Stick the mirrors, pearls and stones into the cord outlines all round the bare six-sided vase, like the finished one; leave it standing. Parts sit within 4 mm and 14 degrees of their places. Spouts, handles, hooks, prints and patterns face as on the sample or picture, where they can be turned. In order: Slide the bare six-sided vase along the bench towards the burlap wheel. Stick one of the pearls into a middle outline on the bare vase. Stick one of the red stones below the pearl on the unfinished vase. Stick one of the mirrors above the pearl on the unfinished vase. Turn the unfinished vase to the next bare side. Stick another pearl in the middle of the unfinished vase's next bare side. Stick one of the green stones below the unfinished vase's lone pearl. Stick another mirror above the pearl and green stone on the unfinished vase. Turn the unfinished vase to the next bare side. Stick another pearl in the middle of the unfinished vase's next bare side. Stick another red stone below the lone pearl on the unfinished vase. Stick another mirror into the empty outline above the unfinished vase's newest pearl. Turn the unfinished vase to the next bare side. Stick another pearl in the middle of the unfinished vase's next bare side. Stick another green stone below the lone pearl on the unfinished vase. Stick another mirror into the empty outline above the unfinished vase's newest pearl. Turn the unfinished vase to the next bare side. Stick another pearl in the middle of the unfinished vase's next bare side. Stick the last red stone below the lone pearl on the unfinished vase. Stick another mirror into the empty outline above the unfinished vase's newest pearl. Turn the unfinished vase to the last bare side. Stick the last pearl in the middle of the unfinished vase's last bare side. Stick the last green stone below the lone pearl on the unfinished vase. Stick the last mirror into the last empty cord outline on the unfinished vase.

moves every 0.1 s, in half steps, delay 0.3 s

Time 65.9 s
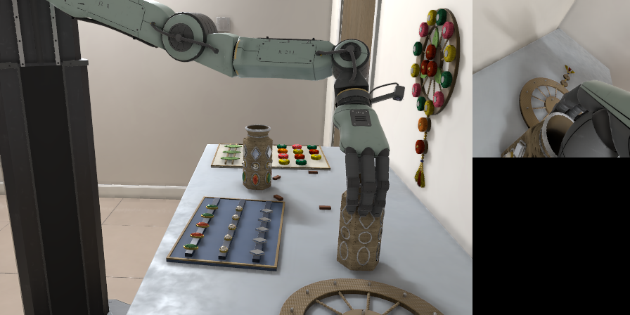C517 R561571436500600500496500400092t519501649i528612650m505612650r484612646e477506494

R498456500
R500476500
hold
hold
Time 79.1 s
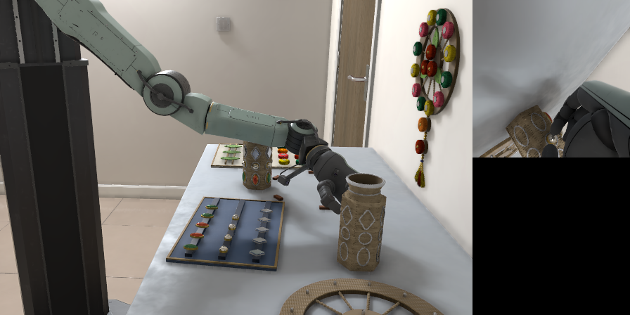C517 R555588449481516403590542489006t522538628i524574630m508552590r487549580e459539516

R471494515513522474500
R468494516513524474500
R464496517511524474500
R464498519511522474500
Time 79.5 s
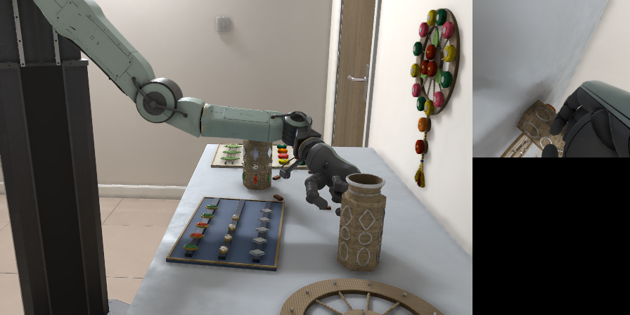C517 R548587453468533411594523475006t522538628i524574630m508552590r487549580e454544518

R461500523513522476500
R459500522513524476500
R456502524513524474500
R456504524513524474500
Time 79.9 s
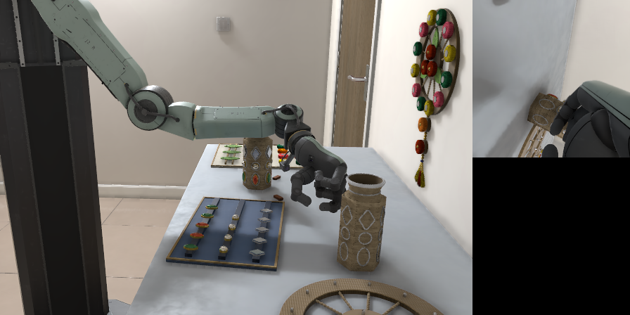C517 R540587458462546420592509462006t522538628i524574630m508552590r487549580e447549519

R459504522511524476500
R462504519511522476500
R464504519513522476500
R462504519513524476500
